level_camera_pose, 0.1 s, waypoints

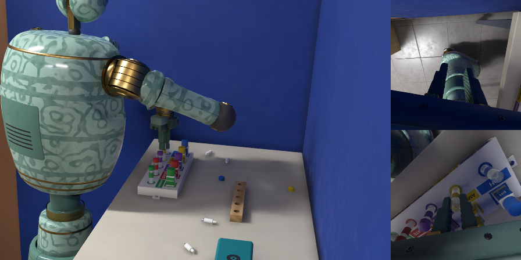R -80 649 1778, 0 100 0, 55 0 84, 15. L -326 555 2026, -1 100 0, 91 1 -42, 28. Base. Camera 731, 2 31 95, 100 -5 0
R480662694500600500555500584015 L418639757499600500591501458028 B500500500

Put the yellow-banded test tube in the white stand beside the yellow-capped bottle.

R480664694500600500555500584000 B500500501
